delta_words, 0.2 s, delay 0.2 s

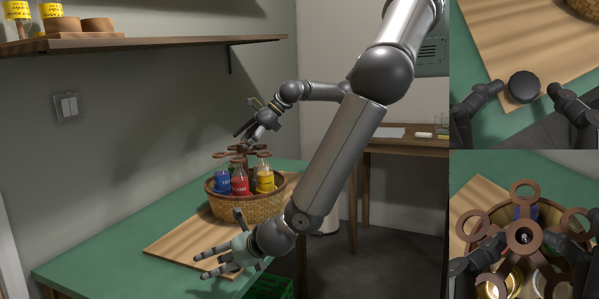R 40 308 1182, -73 68 -7, -11 -1 99, 34, tips 0 -26 144, 23 78 145, 0 25 146, -23 89 140. L -17 501 804, -37 59 72, 89 0 46, 50, tips 0 36 145, 23 -101 131, 0 -31 147, -23 -99 132. Camera 564, -2 26 96, 100 9 0

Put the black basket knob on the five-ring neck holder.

R down 17 ccw 1 close 15t500531487i500500500m500452472r500501500 L left 3 down 17 away 6 tipaway 0 close 25t500492500i500498499m500509500r500496496
